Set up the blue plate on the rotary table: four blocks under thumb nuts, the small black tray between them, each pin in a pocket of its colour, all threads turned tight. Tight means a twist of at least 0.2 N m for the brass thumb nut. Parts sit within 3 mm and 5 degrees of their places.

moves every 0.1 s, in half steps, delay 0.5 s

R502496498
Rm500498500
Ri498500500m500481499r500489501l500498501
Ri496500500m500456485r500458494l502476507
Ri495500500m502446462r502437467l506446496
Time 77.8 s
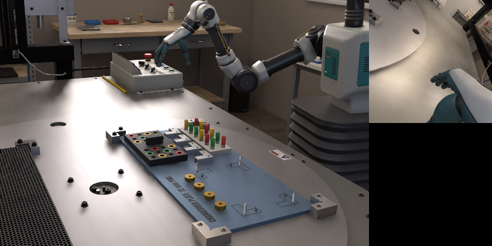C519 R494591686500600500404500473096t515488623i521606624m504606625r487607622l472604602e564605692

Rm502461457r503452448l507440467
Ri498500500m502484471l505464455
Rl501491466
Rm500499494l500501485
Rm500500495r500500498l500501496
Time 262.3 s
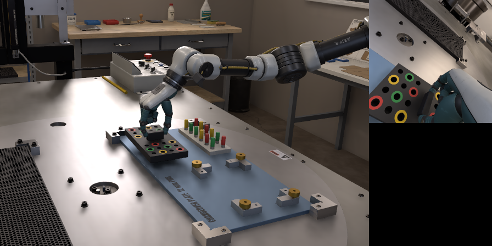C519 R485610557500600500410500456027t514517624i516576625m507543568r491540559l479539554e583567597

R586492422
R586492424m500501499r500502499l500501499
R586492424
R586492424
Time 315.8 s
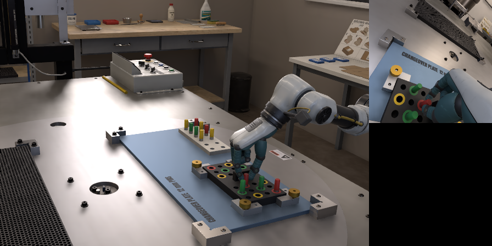C519 R541616498500600500402500481002t515535625i516558626m507545563r490542556l478542551e632590541

Rm500499507
Rm499500504r500500502
Rm499501504r500500502l500500502
R502484502m500500502r500500502
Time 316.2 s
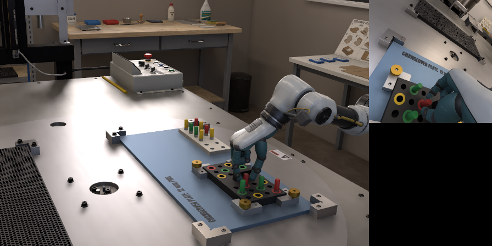C519 R541616498500600500402500481010t515529625i515563626m507545565r490541558l478540552e632590541

R502462508m500500502r500500502l500500502
R496452534m500500502r500500502
R488462574m500500502r500500502l501500502
R483482607
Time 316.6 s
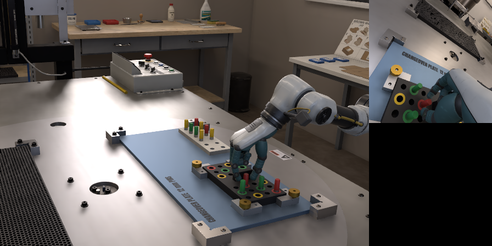C519 R541616498500600500402500480010t515529625i515565626m506544571r490541562l478539556e632590541

R478492623
R478496625
R480496625
R480496623
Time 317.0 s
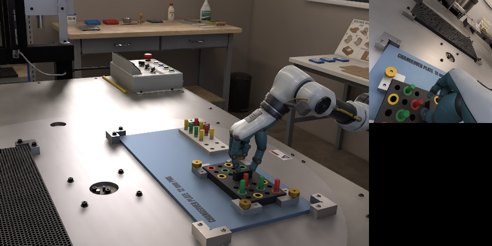C519 R540610504500600500402500481010t515529625i515565626m506544574r490541565l478539558e630590545

R480496623
R480496623
R480496623
R480494623
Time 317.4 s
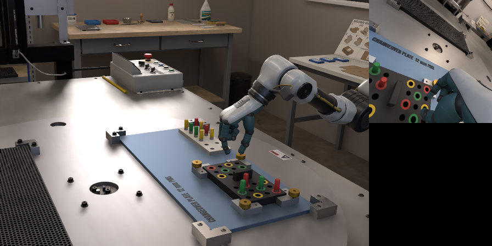C519 R535610528500600500402500480010t515529625i515565626m506544574r490541566l479539559e625593566

R478494623
R481496611
R486500591
R491508562
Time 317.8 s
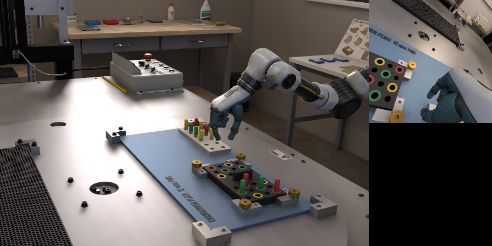C519 R531610552500600500402500480010t515529625i515565626m506544574r490541566l479539559e622590591

R496520532
R499530512
R502534502
R502528498
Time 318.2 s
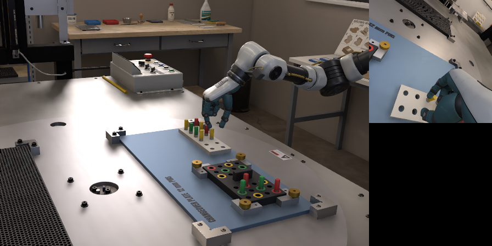C519 R527610574500600500402500480010t515529625i515565626m506544574r490541566l479539559e622579613

hold
hold
hold
hold
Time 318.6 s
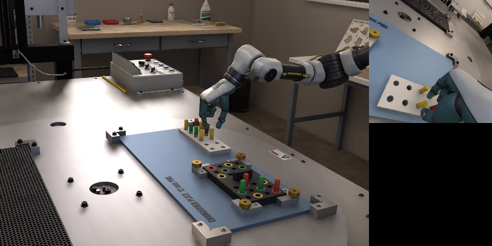C519 R526615578500600500402500480010t515529625i515565626m506544574r490541566l479539559e623578616

hold
hold
R502496498
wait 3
Rt500506500i501494500
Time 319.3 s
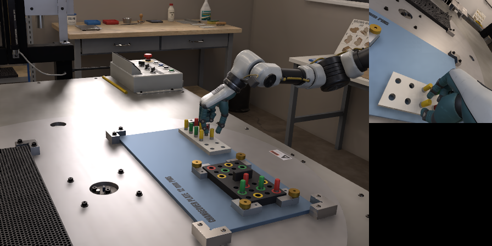C519 R526617578500600500402500481010t515529625i515565626m506544574r490541566l479539559e624579615

hold
Rt500505500i501494500
Rt500505500i500494500
Rt500501500i500498500
Rt500505498i500494498m500500499
Rt501509497i502490496m500500497r500500497l500500498
Rt501512495i502488495
R504486498t501512496i502489496m500500497r500500497l501500497
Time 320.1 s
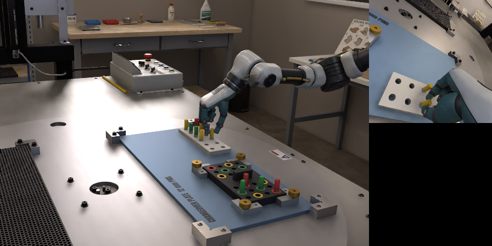C519 R526617578500600500402500481002t515534625i516559626m506544574r490541566l479539559e624579615

R504468498t501513496i502488496m500500497r500500497
R504444496m500500497l501501498
R504422492m500500497r500500497l500500498
R508420468
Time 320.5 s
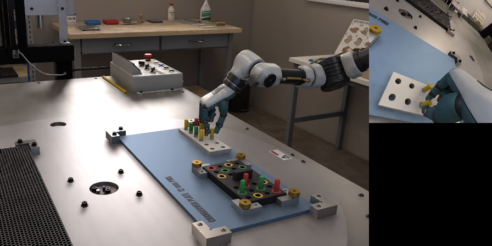C519 R526617578500600500402500481001t515535624i516557626m506544572r490541564l479539558e624579615

R517440435t501511497m500500497r500500497l500500498
R525468401
R527486387t501512496m500500497r500501498l500501498
R528494383
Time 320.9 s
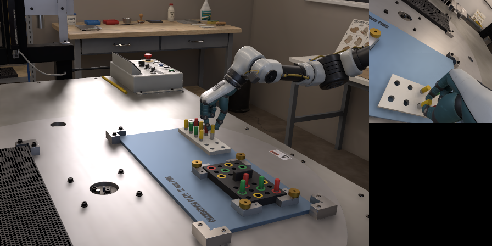C519 R526611577500600500402500481000t515536624i517557626m506544569r490541561l479540555e622575617

R528496385m500501498r499501499l500501499
R530496385
R529496387
R529496387m500500499r500501499l500501499
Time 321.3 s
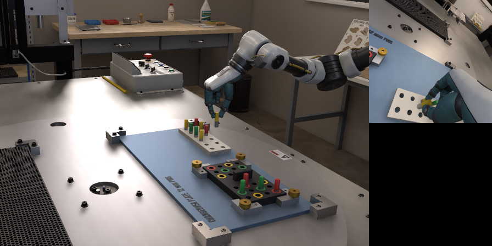C519 R529601564500600500402500481000t515535624i517557626m507544566r490541558l479540553e620582603

R529496387
R530496385
R530496385
R529496387
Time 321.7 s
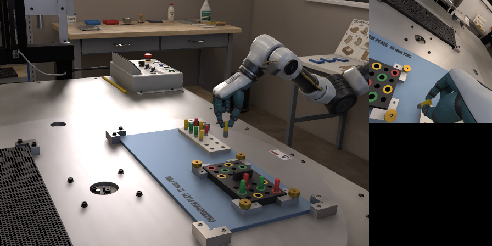C519 R534601542500600500402500481000t515536624i517557626m507545563r490542557l478541552e621590578

R530496385
R529498387
R529498387
R525512403
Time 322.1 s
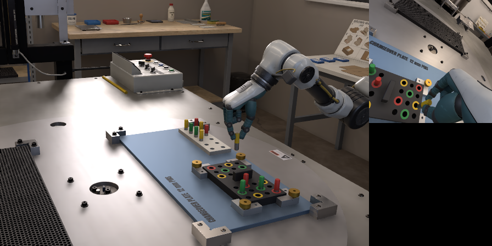C519 R539601523500600500402500481000t515536624i517557626m507545563r490542556l478542551e625591560

R517532433
R510548466
R507546488
R504530498t502511497r500501500
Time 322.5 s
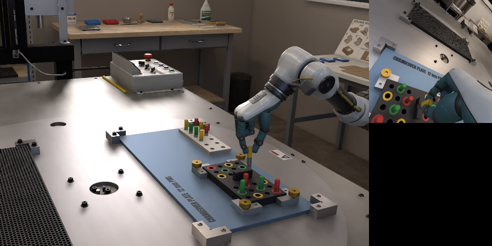C519 R544601498500600500402500481000t515536624i517557626m507545562r490542556l478542551e632586537

hold
hold
hold
hold
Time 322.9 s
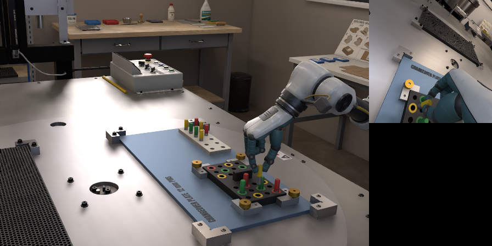C519 R547607486500600500402500481000t515536624i517557626m507545562r490542556l478542551e634585532

R502498500
hold
R502502500
R504506498
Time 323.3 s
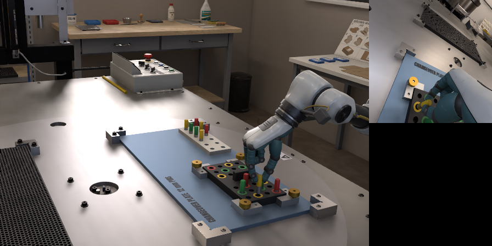C519 R547611486500600500402500480001t515536625i517557626m507545562r490543556l478542551e635586533

R504508498
R504508498
R502508500
R502510500
R502508500
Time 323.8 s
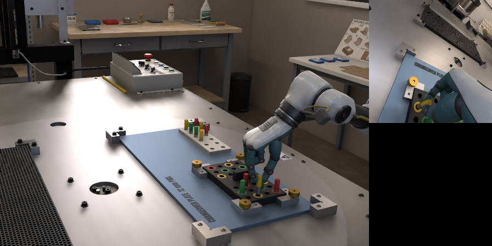C519 R547612486500600500402500480001t515536625i517557626m507545562r490543556l478542551e636586533

R504506500
R504502500
hold
R502496500
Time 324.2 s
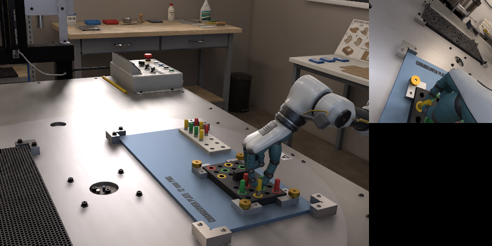C519 R547614486500600500402500480001t515536625i517557626m507545562r490543556l478542551e636587533

hold
hold
hold
hold
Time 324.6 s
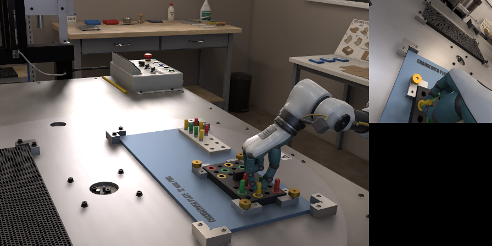C519 R547616486500600500402500481001t515536625i517557626m507545562r490543556l478542551e636587533

Rt502512496
hold
hold
Rt501506498i501494498
Rt499500500i500499500
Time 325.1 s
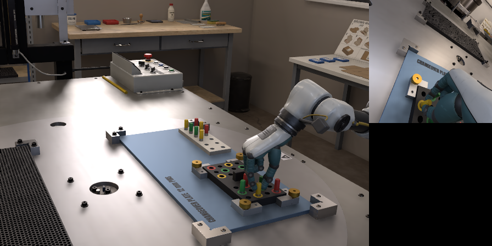C519 R547616486500600500402500480001t515536625i517557626m507545562r490543556l478542551e636587533

Rt500498500i500502500
Rt500496500i499504500
Rt500494500i499507500m500500502r500499502l500499501
Ri499505500m500497504r500500504l501497503
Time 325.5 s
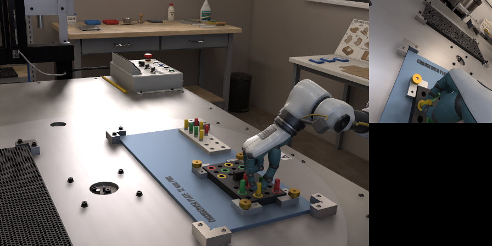C519 R547616486500600500402500481001t516535624i517557626m507545562r490543556l478542551e636587533

Rt500498500m500500505r500499504l501498505
Rm500498505
Rm500500507r500497504l500500502
Rr500498505l500500502
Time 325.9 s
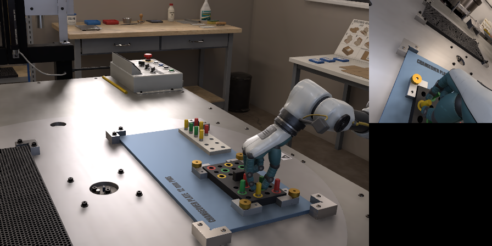C519 R547616486500600500402500481007t515531625i516562626m507545563r490543557l478541551e636587533

R502484504
R500464510m499501502l500500502
R492454534r500500501
R481466569m500500501l501500502
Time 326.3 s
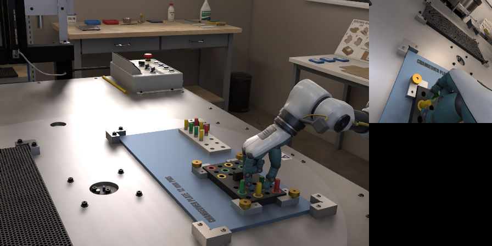C519 R547616486500600500402500481010t515529625i516565626m507543569r490542561l479539556e636587533

R469484603
R462492618
R462496620
R464496618
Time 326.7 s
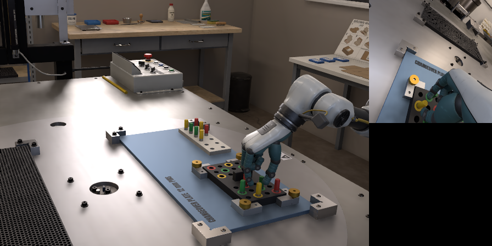C519 R546611488500600500402500480010t515529625i516565626m506544574r490540565l478539558e635587534

R464496618
R464494616
R464496618
R464496620
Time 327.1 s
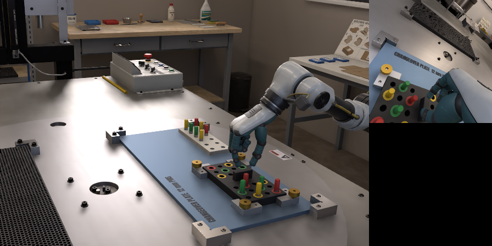C519 R539610509500600500402500481010t515529625i516565626m506544574r490540566l479539559e629591549

R464496620
R464494620
R464494618
R464496616
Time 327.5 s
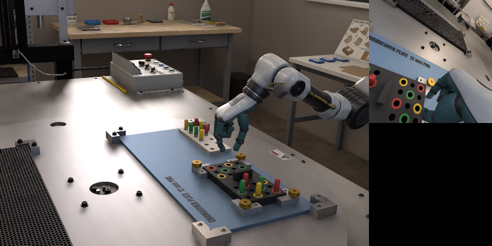C519 R532610532500600500402500480010t515529625i516565626m506544574r490540566l479539559e623591569

R469498605
R474500587
R483506559
R492520532
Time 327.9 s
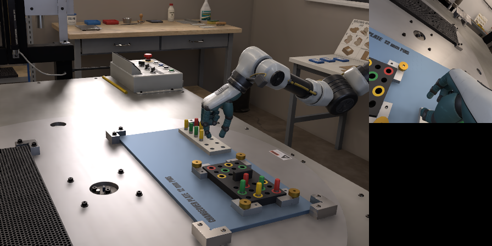C519 R524610555500600500402500480010t515529625i516565626m506544574r490540566l479539559e619586590

R500530510
R502532502
R504526498
R504514498
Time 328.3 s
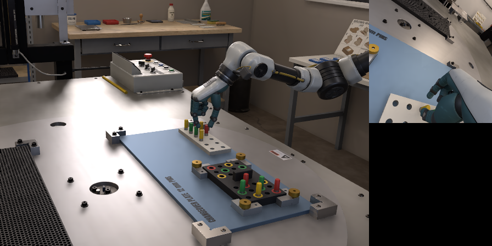C519 R519610572500600500402500480010t515529625i516565626m506544574r490540566l479539559e617581600

hold
hold
hold
Rt499506500i500493500
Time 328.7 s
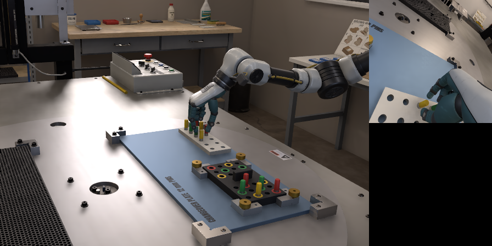C519 R518617574500600500402500480010t515529625i516565626m506544574r490540566l479539559e618581602

hold
Rt500506500i501492500
Rt500505500i501492500
Rt501502499i501495498
Rt501507498i501492497m500500498r500500499l500500499
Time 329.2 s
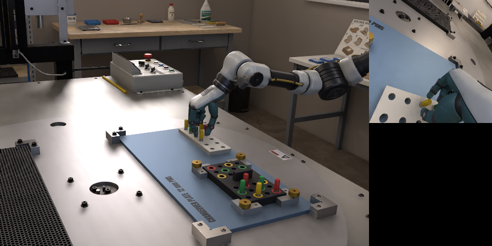C519 R518617574500600500402500481008t515530625i515563626m506544574r490540566l479539559e619582601

Rt502512495i502489495m500500497r500500497l500500497
Rt501513496i502488496m500500497
R504484500m500500497r500500497l501500497
R504466500m500500497r500500497
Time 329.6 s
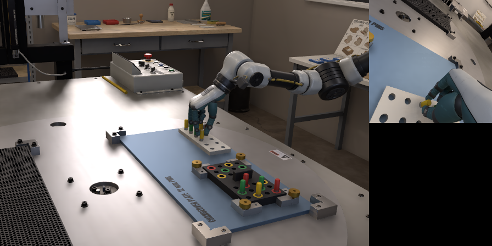C519 R518617574500600500402500481002t515534625i516557627m506544574r490540566l479539559e619582601

R506442494m500500497r500500497l501501498
R511424481m500500497r500500497l500500498
R524428457
R540452426m500500497r500501497l500500498
